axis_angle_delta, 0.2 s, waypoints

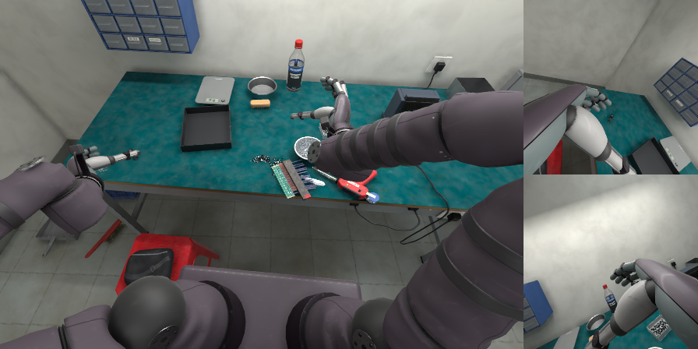R 613 -77 356, 70 64 -32, 71 -60 38, 114, tips 15 -24 137, 21 109 141, 4 109 141, -13 110 136, -28 111 118. L 417 437 299, 88 -13 -47, -7 -99 14, 114, tips 15 24 137, 21 -109 141, 4 -109 141, -13 -110 136, -28 -111 118. Camera 42 8 800, 56 5 -83, 9 -100 0

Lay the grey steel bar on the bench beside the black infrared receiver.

right position: 0.0 0.0 2.6
left position: 0.0 0.0 2.6
